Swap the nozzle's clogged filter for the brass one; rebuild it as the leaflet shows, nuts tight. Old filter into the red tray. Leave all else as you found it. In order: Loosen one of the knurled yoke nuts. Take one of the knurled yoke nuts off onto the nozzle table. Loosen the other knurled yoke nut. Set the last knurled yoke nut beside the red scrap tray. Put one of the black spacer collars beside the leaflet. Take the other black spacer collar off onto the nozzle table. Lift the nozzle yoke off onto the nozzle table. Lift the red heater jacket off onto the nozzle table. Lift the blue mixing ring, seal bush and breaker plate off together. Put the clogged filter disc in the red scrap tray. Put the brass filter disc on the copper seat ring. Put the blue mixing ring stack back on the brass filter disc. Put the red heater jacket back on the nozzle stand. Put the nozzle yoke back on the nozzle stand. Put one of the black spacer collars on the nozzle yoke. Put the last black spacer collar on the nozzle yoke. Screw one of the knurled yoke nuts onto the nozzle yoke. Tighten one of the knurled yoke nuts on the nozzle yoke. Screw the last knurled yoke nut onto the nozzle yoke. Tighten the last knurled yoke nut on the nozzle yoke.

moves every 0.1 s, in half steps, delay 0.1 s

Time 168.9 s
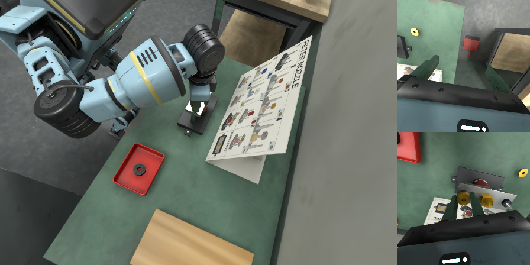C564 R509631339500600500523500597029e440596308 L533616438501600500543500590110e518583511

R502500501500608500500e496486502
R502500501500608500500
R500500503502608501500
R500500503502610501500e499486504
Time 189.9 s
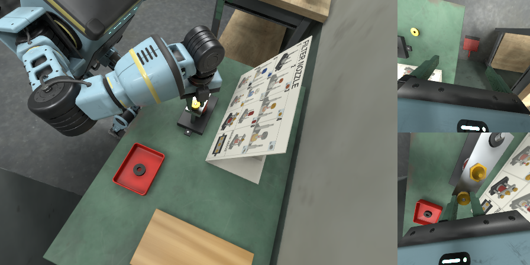C564 R509632339500600500599500510029e439593309 L533617438501600500543500590110e518583511

R502500501500608500500
R502500501500608500500
R502500501502608501500
R502502501502608501500e496484505
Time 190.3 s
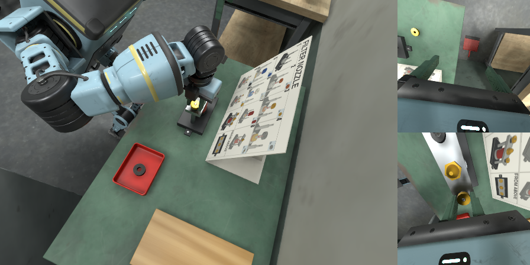C564 R509632339500600500568500427029e438590309 L533617438501600500543500590110e518583511

R502502501500608500500
R502502501500608500500
R502502501500608500500
R502502501500608500500e495482506
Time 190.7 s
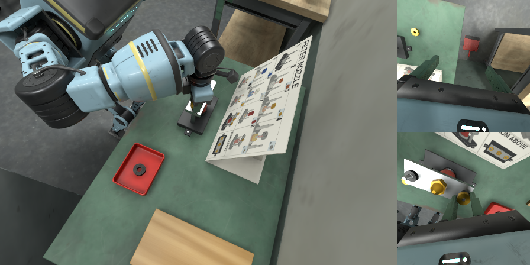C564 R509632339500600500493500400029e437587310 L533617438501600500543500590110e518583511

R502502501500608500500
R502502501500608500500
R502502501502608501500
R502502501502608501500e497482508
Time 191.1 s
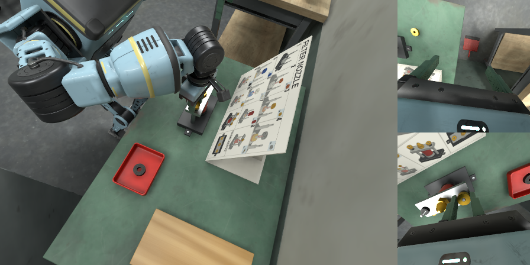C564 R509632339500600500429500430029e436583311 L533617438501600500543500590110e518583511

R502502501500608500500
R502502501500608500500
R502502501500608500500
R502502501500608500500e496478512
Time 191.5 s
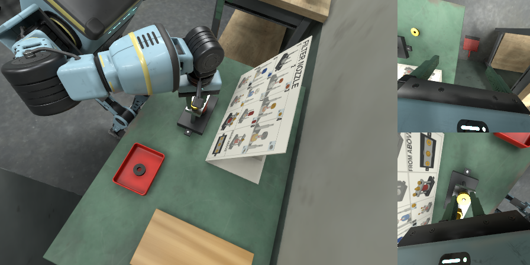C564 R509632339500600500400500504029e435579313 L533617438501600500543500590110e518583511

R502502501502608501500
R502502501502600501500
R502502501500562500500
R502502501500522500500
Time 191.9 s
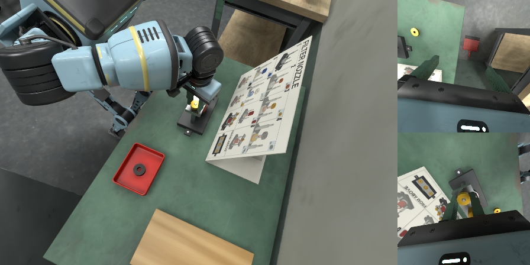C564 R509632339500600500430500571029e434576315 L533616438501600500543500590110e518583511

hold
hold
R500500500500500500500
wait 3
R502502501500452500510e510538480
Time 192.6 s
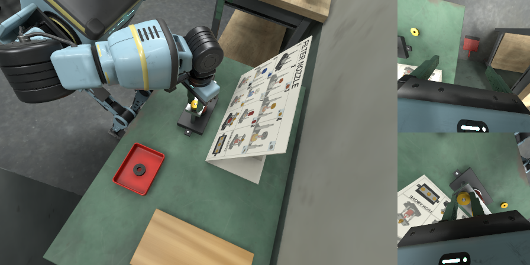C564 R509632339500600500433500574029e434575315 L533617438501600500543500590110e518583511

R502502501500406500506e513556472
R501502498500390500500
R498500499500390500500
R498498499498390499500
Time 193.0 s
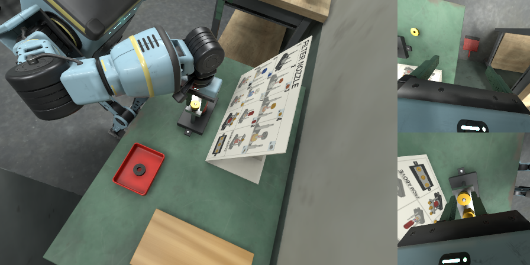C564 R509633339500600500402500518035e436584311 L533617438501600500543500590110e518583511

R500500500498388499500
R500500500500390500500
R500502500500390500500e502510497
R500500500500388500500
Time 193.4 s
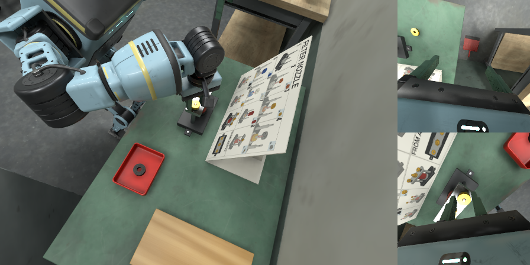C564 R509632339500600500421500439035e437588310 L533617438501600500543500590110e518583511

R500500500500390500500
R501500498500392500500e501506498
R500500500500394500500
R499498502501394498500
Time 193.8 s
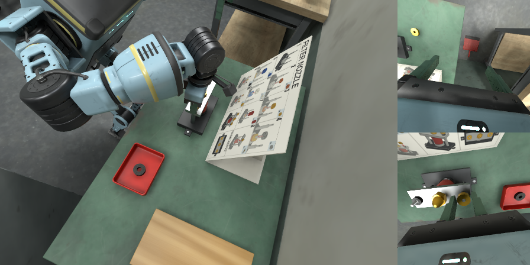C564 R509632339500600500492500400035e438590309 L533617438501600500543500590110e518583511

R500502500501390498500e501512496
R500500497498390499500
R500500500498390499500
R500500500500390500500
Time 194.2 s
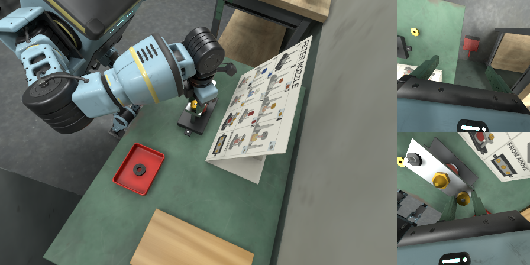C564 R509632339500600500575500434035e438593308 L533617438501600500543500590110e518583511

R501500498500390500500
R500500500500390500500e503506500
R500500500500390500500
R500500500498390499500
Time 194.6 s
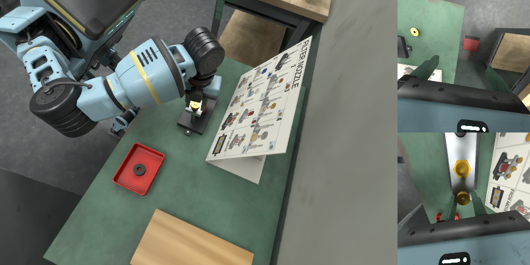C564 R509632339500600500600500501035e439595308 L533617438501600500543500590110e518583511

R500500500498390499500
R500500500500390500500
R500500500500394500500e504504501
R500500500500430500500
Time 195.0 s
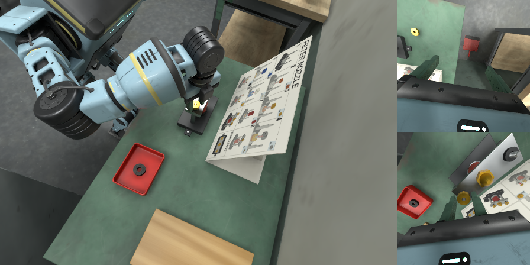C564 R509632339500600500567500575035e440598308 L533617438501600500543500590110e518583511

hold
hold
hold
R500500500500546500483
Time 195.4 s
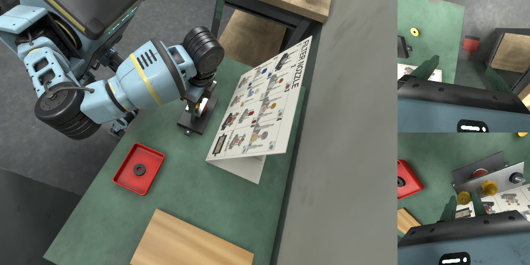C564 R509632339500600500550500587035e440598308 L533617438501600500543500590110e518583511

R500500500500592500500
R500500500500610500500
R500500500502610501500e496486502
R500500500502612501500
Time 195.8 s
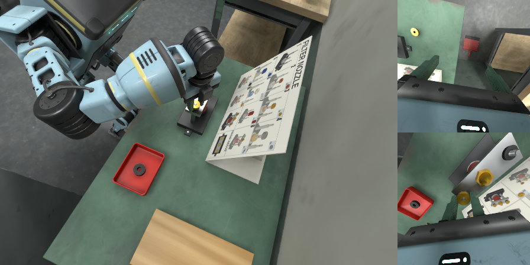C564 R509632339500600500596500529029e439596308 L533617438501600500543500590110e518583511

R500500500500612500500
R500500500500610500500
R500500500502610501500e499484504
R502500501502612501500
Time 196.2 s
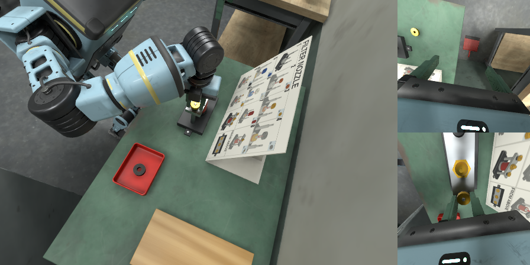C564 R509632339500600500585500448029e438593308 L533617438501600500543500590110e518583511

R503500500502610501500
R503500500502610501500
R503500500502612501500e496484505
R503502500502610501500
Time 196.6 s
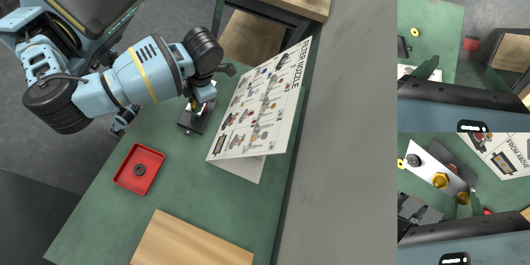C564 R508632339500600500529500404029e438591309 L533616438501600500543500590110e518583511

R503502500502610501500
R503502500502612501500
R503502500500612500500e496484505
R503502500500612500500
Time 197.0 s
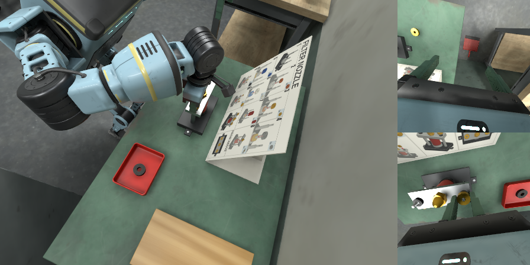C564 R509633339500600500440500420029e437588310 L533616438501600500543500590110e518583511

R500500500500472500500
hold
hold
hold
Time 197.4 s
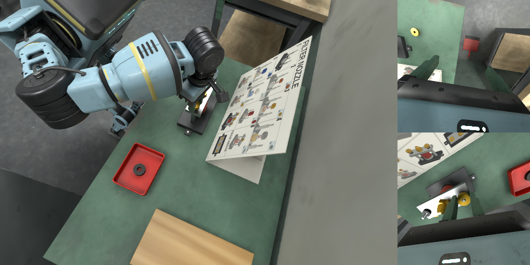C564 R509633339500600500449500414028e437589309 L533617438501600500543500590110e518583511

hold
R499500502500518500500
R499500502500538500500
R499500502502548501500
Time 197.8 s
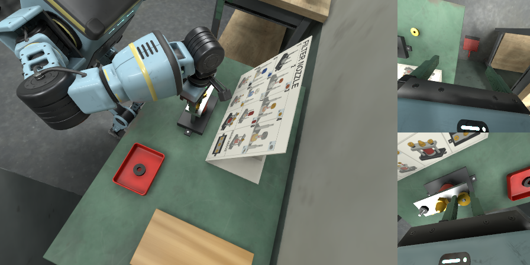C564 R509633339500600500443500418028e437588310 L533617438501600500543500590110e518583511

R499500502502550501500
R499500502500550500500
R500500500500552500500
R500500500500552500500e496486505
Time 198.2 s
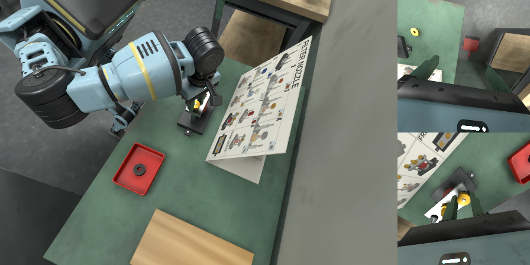C564 R509633339500600500418500443029e437587310 L533617438501600500543500590110e518583511

R500500500500548500500
R500500500500530500500
hold
hold
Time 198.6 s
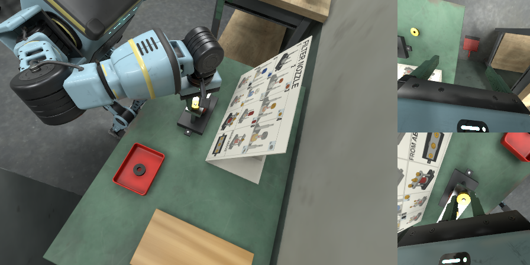C564 R509633339500600500406500467029e436585310 L533617438501600500543500590110e518583511

R500500500500502500514
hold
hold
hold
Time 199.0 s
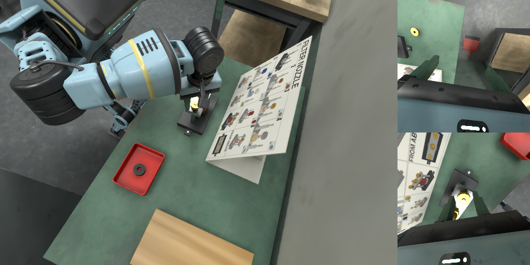C564 R509633339500600500405500468043e436585310 L533617438501600500543500590110e518583511

R500496500
R500480500
R500462503500496500500
R500452523500476500500
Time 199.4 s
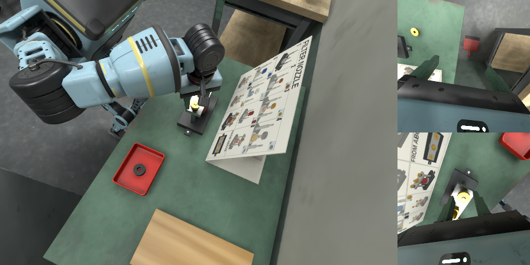C564 R509628339500600500406500467043e436584311 L533617438501600500543500590110e518583511

R499450547500454500505
R501462571500430500500
R503480590500412500500
R502498597500404500500
